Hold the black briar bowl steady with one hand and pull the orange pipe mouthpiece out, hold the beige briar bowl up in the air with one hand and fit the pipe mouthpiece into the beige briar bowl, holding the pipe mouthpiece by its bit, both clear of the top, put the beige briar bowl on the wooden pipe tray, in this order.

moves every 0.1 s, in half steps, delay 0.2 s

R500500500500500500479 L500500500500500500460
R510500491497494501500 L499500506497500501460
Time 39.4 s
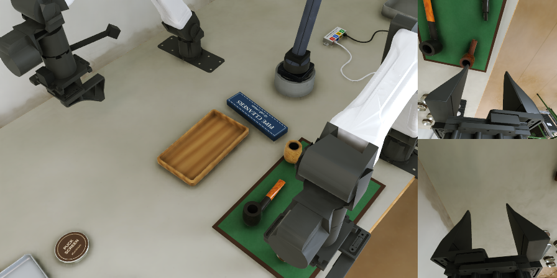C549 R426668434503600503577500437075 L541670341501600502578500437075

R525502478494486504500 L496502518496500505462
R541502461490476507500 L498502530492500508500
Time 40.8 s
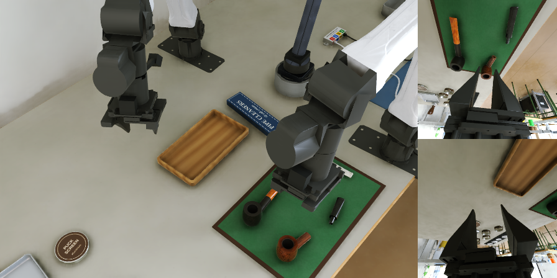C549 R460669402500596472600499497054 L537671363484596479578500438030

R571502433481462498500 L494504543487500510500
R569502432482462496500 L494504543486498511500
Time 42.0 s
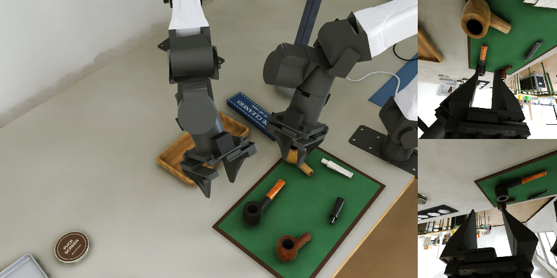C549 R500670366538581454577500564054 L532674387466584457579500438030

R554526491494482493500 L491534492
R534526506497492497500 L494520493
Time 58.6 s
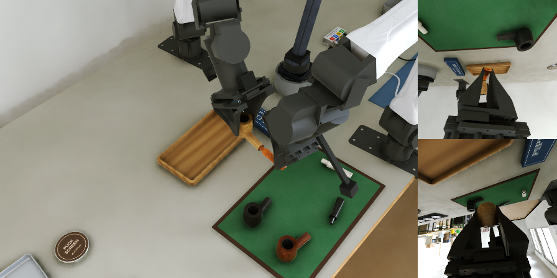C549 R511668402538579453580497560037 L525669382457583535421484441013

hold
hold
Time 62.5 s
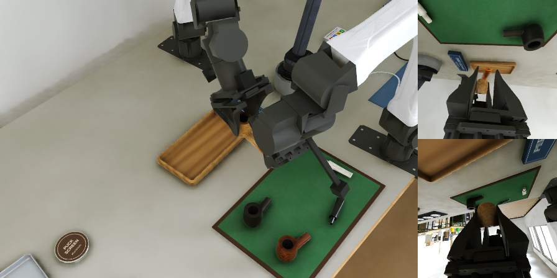C549 R511667402540578451579498561037 L524669383465582545419497442035

R496500505500510500500 L554488436493498501500
R495502511500520500500 L572482425488498503500
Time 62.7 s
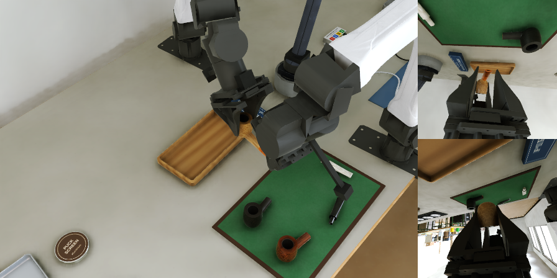C549 R510667402539578451580498560037 L527668379465582544419497441035

R487504519500532500500 L584478423485496504500
R486502522500538500500 L587478427485496504500
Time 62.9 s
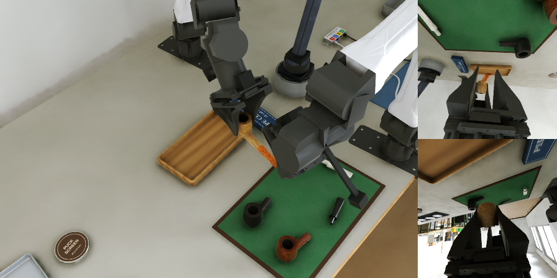C549 R510668402537578450582497558037 L532668374464583542420496440035

R484500521498540499500 L574482441487496505500
R482500521498542499500 L556488457
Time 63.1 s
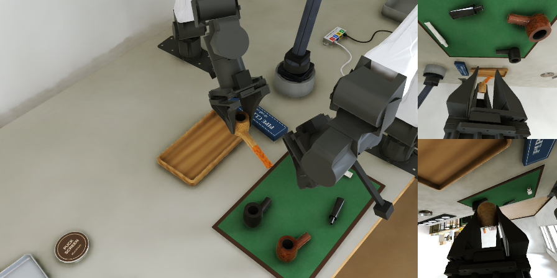C549 R508669405530579446589497545037 L542665365462585537421491439035

R480502522498542499500 L533492475495498502500
R479502523500544500500
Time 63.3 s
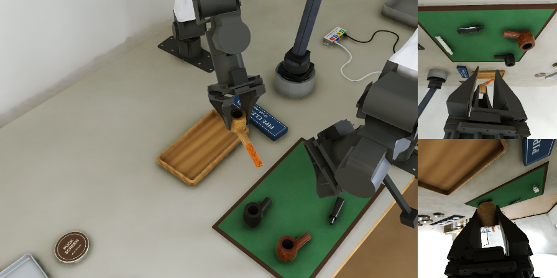C549 R507669406524579444593497536037 L546665362461586534422489439035

R477502527500544500500
R476504529500544500500
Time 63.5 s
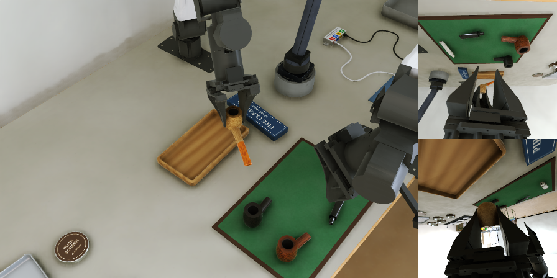C549 R505670409516580442597497523037 L549664360461586533422487439035

R476506531502542501500
R476508529502542501500
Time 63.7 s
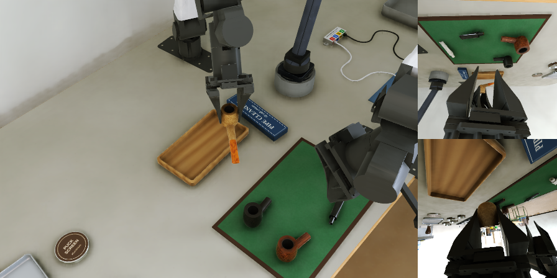C549 R502671412505580440600497505037 L549664360460586533422487439035

R477512527500544500500
R477518527500544500500
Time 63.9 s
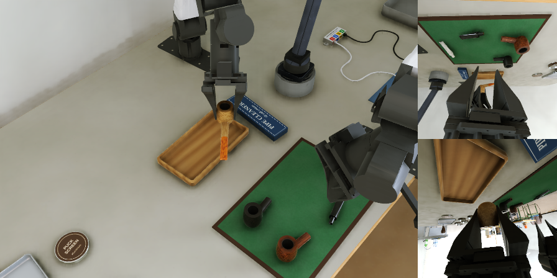C549 R501671414499581441600498495037 L549664360460586533422487439035

R480532526500542500500
R481546522500540500500
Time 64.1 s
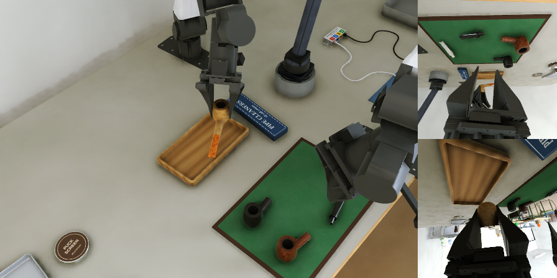C549 R498673417488581442597498477037 L549664360460586533422487439035

R486552516500528500500
R493548506
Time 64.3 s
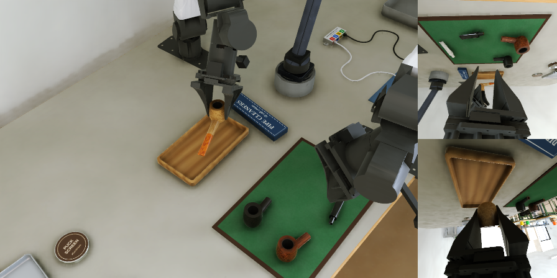C549 R497676419483581444595498468037 L549664360460586533422487439035

R498532499
R499514497497502501500
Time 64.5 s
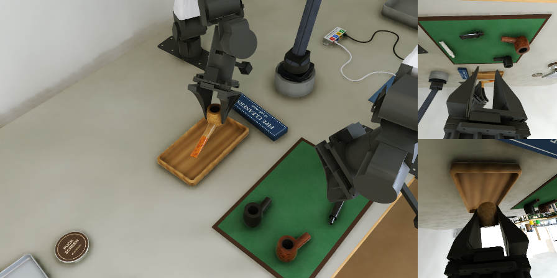C549 R495682421478581446591498460037 L549664360460586533422487439035

hold
hold
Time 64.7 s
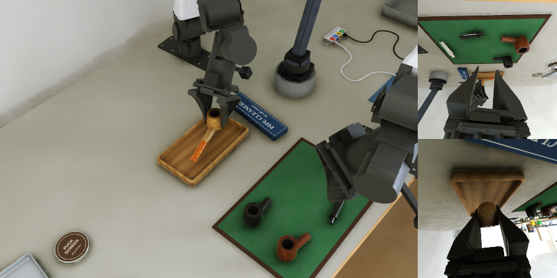C549 R495684421478581446591498459037 L549664360460586533422487439035

R500516500499500502500
R501530498498500504500
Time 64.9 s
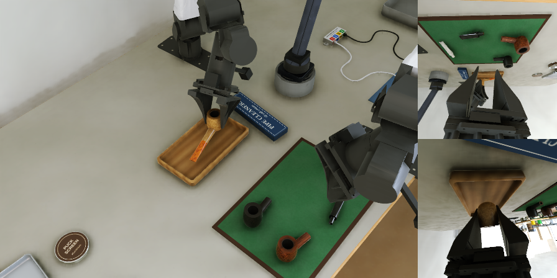C549 R495684421477581446591498459037 L549664360460586533422487439035

R501534498498500504500
R499528497
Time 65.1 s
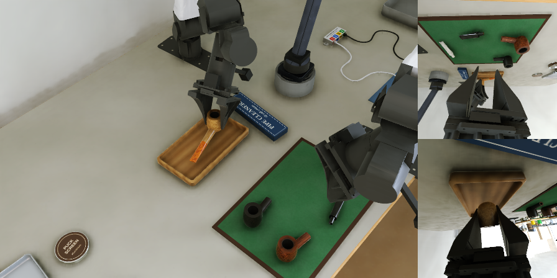C549 R495685421477581446591499459037 L549664360460586533422487439035

R500522496497500501500
R502520496
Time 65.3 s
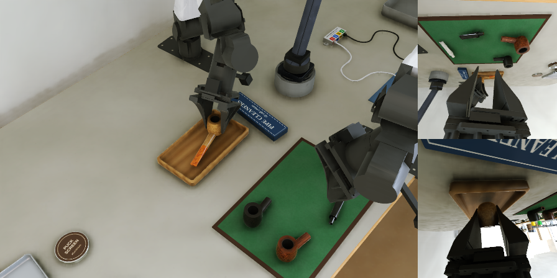C549 R495689421476581446591500459037 L549664360460586533422487439035

hold
R498512504
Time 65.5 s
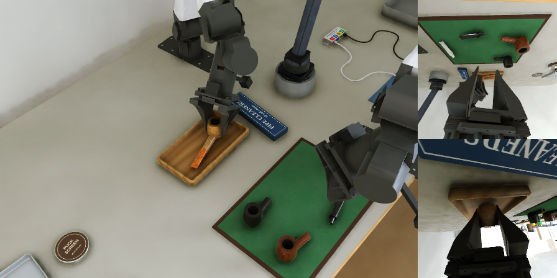C549 R495690420476580445591499459037 L549664360460586533422487439035

hold
hold
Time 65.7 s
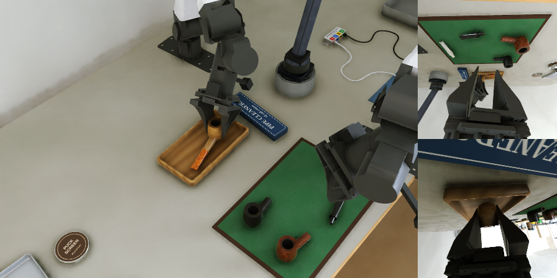C549 R495690420476579444591498459037 L549664360460586533422487439035

R499512508504498502516
hold
hold
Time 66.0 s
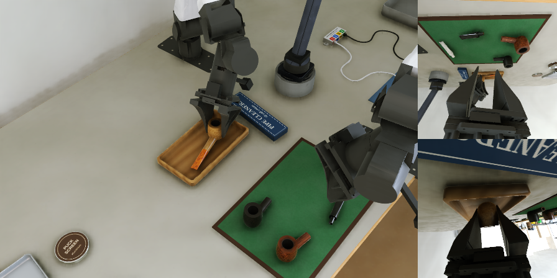C549 R495690420476579444591498459041 L549664360460586533422487439035

hold
R500494500500500500500
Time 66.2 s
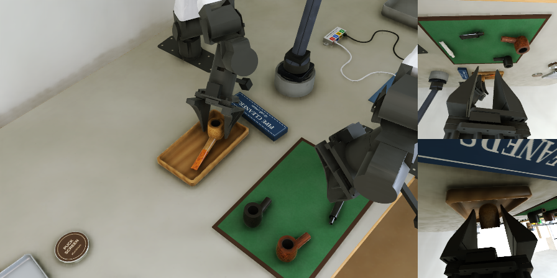C549 R495691420476580444591499459053 L549664360460586533422487439035

R502470496
R504444495498498499500
R503424497
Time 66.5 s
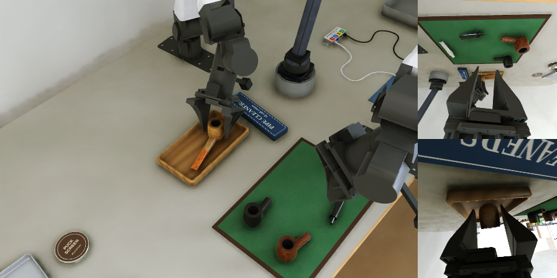C549 R495690420476580445591499459053 L549664360460586533422487439035

R508414508
R510408517
